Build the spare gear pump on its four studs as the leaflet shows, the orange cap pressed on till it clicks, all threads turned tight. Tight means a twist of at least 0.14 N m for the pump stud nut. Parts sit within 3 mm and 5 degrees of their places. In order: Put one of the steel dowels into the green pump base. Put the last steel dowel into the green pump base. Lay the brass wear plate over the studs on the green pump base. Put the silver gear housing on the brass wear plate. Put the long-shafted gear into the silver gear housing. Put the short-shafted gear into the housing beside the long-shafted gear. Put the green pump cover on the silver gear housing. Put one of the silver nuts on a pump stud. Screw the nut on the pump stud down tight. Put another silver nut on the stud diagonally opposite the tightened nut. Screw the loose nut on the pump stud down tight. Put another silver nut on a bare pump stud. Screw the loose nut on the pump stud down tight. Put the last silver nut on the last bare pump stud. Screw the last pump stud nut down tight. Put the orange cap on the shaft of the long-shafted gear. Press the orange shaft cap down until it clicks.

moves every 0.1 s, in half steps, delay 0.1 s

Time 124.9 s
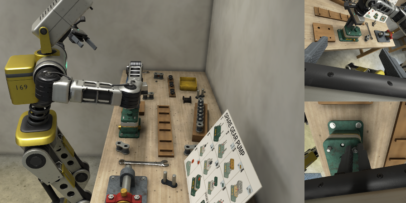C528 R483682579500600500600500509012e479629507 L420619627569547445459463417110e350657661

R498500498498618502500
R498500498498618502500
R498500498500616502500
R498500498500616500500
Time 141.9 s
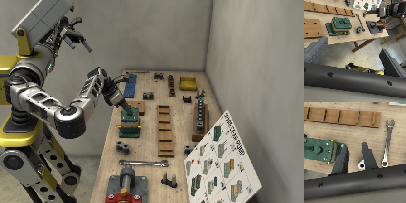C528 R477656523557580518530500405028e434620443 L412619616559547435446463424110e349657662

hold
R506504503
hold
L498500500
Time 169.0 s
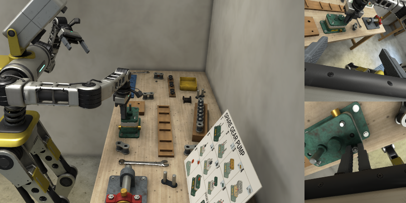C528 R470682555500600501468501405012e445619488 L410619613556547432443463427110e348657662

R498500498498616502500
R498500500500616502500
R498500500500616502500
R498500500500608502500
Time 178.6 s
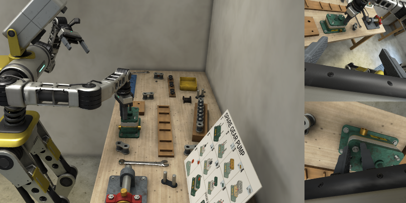C528 R469682555499600500454499589019e445620488 L410619613556547432443463427110e348657662

R500500498500508500500
R500500498500548500500e500492498
R500500498498588500500
R500500498498606500500
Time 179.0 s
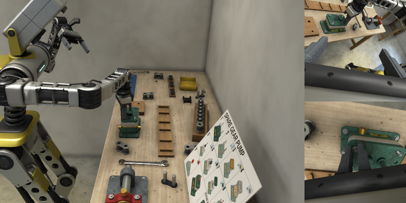C528 R469682555500600501475499597012e445620488 L410619613556547432443463427110e348657662

R500500498498610500500
R500500498498612500500
R500500498498610502500
R500500498498610502500
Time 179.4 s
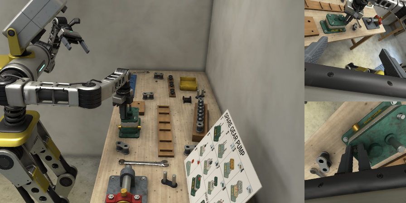C528 R469682555500600501554500584012e445619488 L410619613556547432443463427110e348657662

R500500498498610500500
R500500498498610500500
R500500498498610500500
R500500498498610502500
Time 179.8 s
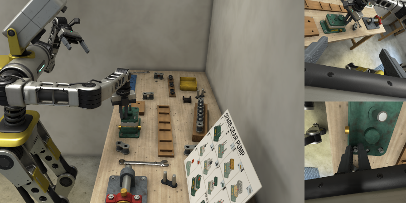C528 R469682555500600501598500518012e445619488 L410619613556547432443463427110e348657662

R500500498500610502500
R500500498500610502500
R500500498498610502500
R500500498498610502500
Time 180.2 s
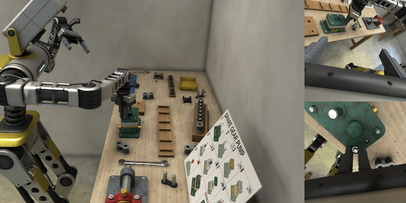C528 R469682555500600501580501440012e445620488 L410619613556547432443463427110e348657662

R500502498498610500500
R500502498498610500500
R500502498498606500500
R500500498500586500500e500496498
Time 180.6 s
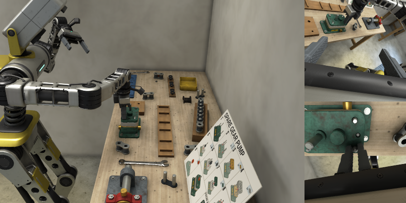C528 R469682555500600501510501401012e445620488 L410619613556547432443463427110e348657662

R500500498500564500500
R500500498500554502500
R500500498500554502500
R500500498498554500500
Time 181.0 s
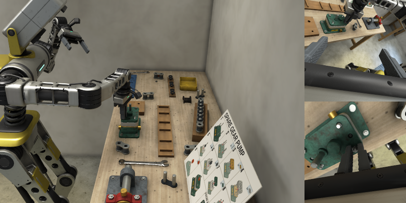C528 R469682555500600501462501407012e445620488 L410619613556547432443463427110e348657661

R500500498498550500500
R500500498500532500500
R500500498500514500500
hold
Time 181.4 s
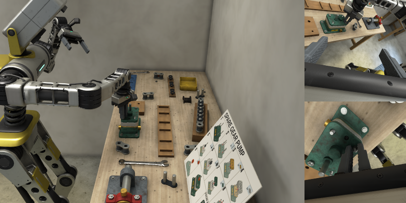C528 R469682555500600501438501421012e445620488 L410619613556547432443463427110e348657662

hold
R500500498500502500510
hold
hold
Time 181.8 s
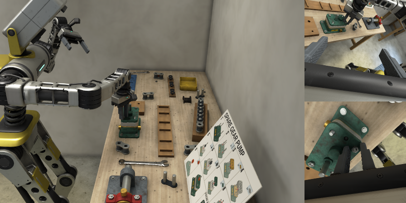C528 R469682555500600501437500422022e445620487 L410619613556547432443463427110e348657662

R500500502
hold
hold
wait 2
R500488500
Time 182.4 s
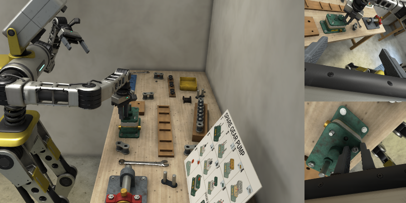C528 R469682555500600501437500422022e445620487 L410619613556547432443463427110e348657662

R500472500
R500460500
R498456496498500500500
R498456476498498498500
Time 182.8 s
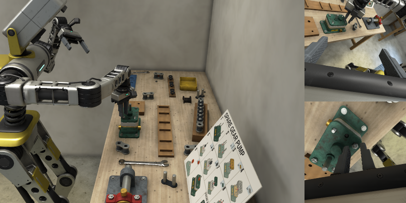C528 R469677555500600501437500422022e445617487 L410619613556547432443463427110e348657662

R498460450497498494540
R497466417495496490540
R495470391491494485540
R495478377489492483540
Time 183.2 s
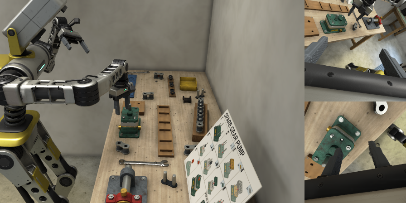C528 R469668545505600498438502421062e443611477 L410619613556547432443463427110e348657661

R495482373489492483530e457476394
R495486373488492481500
R495486373488492479500
R495488373486492479500
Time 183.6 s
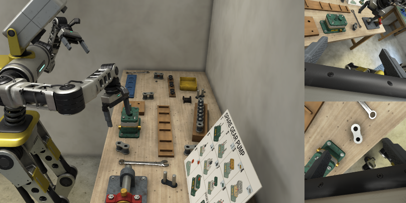C528 R468664517519598491444504418110e434607454 L410619613556547432443463427110e348657662

R495488373486490481500
R495488373486490481500
R497488371486492481500e401510419
R495488373486494481500e394512430
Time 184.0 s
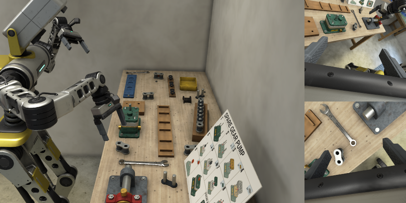C528 R467661489535592484450504413110e417608433 L410619613556547432443463427110e348657662

R495488375485494483500
R494486381487494485500
R495486391489496487500
R495490415493498491500
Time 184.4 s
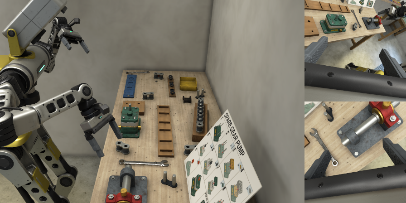C528 R466659462548585477455501411110e393613420 L410619613556547432443463427110e348657662

R497492440495498494500
R499494460
R498496474498500498500
R499498486
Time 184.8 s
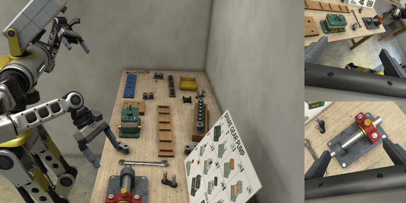C528 R465657448553581474457500410110e379616417 L410619613556547432443463427110e348657662

hold
hold
hold
B500500502
B500500509
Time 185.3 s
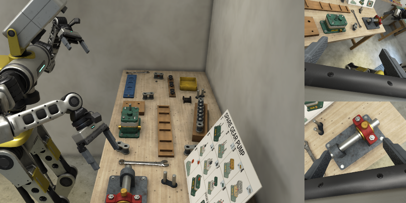C528 R465656446553581474457500410110e378617417 L410619613556547432443463427110e348657662

B500500519
B500500528
R502500502 B500500537
B500500546
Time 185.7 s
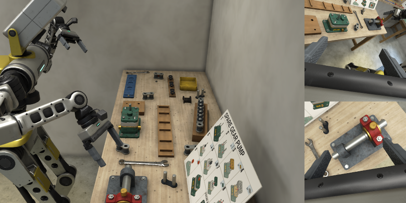C528 R470657452555581477461500408110e385617418 L407619616560547435447463424110e342657661

L498500502 B500500554
B500500561
B500500567
R500500502 B500500572
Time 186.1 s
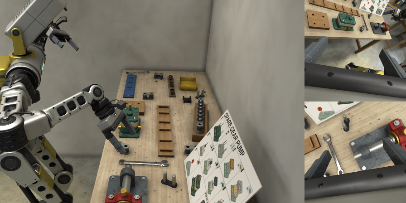C528 R483657471557581486477500403110e405617424 L395619623569547446460463416110e324657658

B500500575
B500500578
B500500580
B500500581
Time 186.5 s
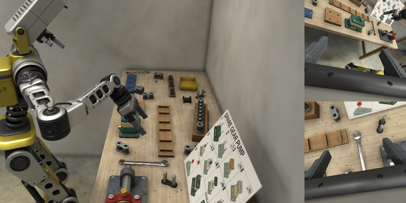C528 R497657502559581499499500400110e431616439 L376619630580547463480463409110e300657648

B500500579
B500500577
B500500574
B500500570
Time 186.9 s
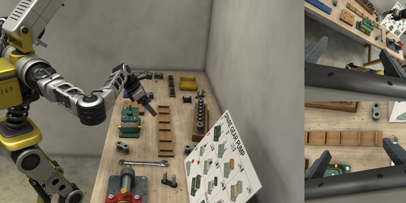C528 R503657537558581513523500403110e455616460 L355619633586547483502463407110e277657631

B500500564
B500500558
B500500551
B500500542
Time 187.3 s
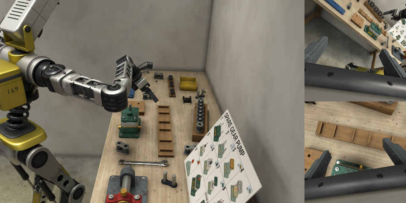C528 R502657567554581524542499409110e470616481 L338619631588547500520463409110e262657614

R500500498 L502500500 B500500533
B500500524
B500500515
R500500498 B501500506
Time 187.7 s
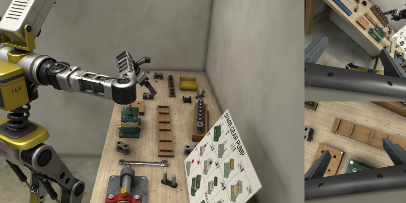C528 R499657582551581530551500414110e476617494 L329619628588547510530463412110e255657603

B507500501
L502500500 B518500499
B531500499
R504502504 B542500500
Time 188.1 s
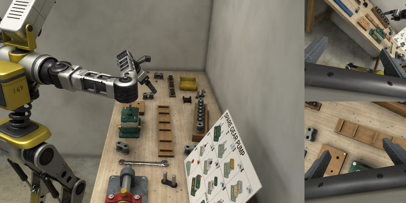C528 R500656586551580531552500415110e478617497 L330619630588547511531463412110e256657605

B550500500
B557500500
B562500500
B564500500
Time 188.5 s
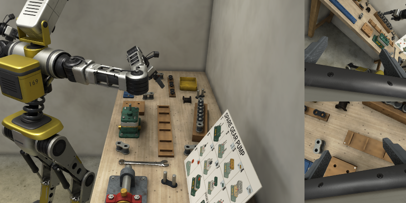C528 R511656604551580531552500415110e489617515 L341619649588547511531463412110e267657623

B564500500
B562500500
B557500500
B550500500
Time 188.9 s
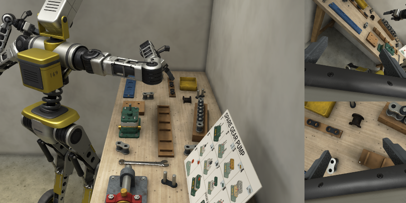C528 R526657628551581531552500415110e503617539 L356619673587547511531463412110e281657648

R498498498 B541500500
B531500500
B519500500
hold
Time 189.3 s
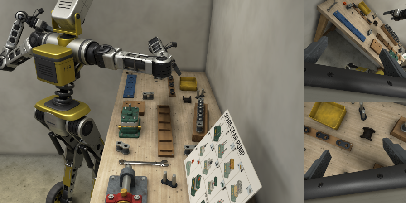C528 R535657644551581531552499415110e513617555 L365619690587547510531463412110e291657664

B500500496
B499500490
B500500483
B501500477
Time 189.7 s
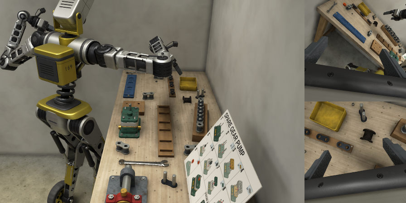C528 R536656643551581530551500414110e513617555 L367619691588547509529463412110e292657666

R500500498 L500500500 B501500470
B501500464
B500500458
B500500452
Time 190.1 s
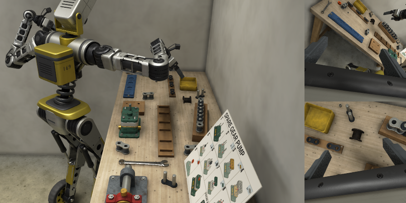C528 R539656631554581525543500410110e508617545 L375619693588547502522463410110e298657675

R500500498 B500500446
L502500500 B500500441
B500500437
B500500433
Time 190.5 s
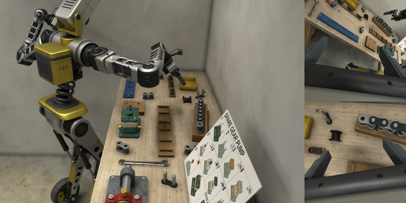C528 R541656607557581517529500404110e496617527 L389619695587547488507463407110e310657690

B500500428
R500500498 B500500425
B500500422
B500500420
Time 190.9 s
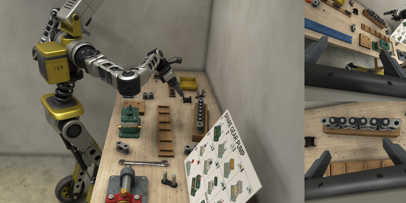C528 R537656575559581504507500400110e476617507 L407619694582547469487463408110e329657706

B500500418
B500500417
B500500416
B500500415
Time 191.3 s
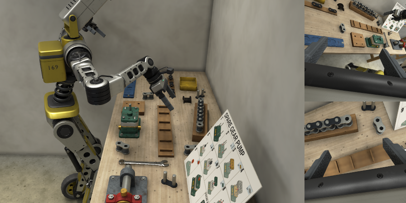C528 R525656541558581489482500402110e448617490 L428619688572547450465463414110e355657719

B500500416
B500500417
B500500419
B500500421
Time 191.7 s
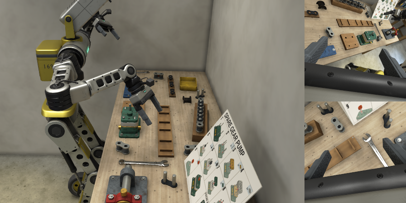C528 R503656509554581475458500409110e416617479 L447619677557547433444463426110e385657725

B500500424
B500500427
B500500430
B500500434
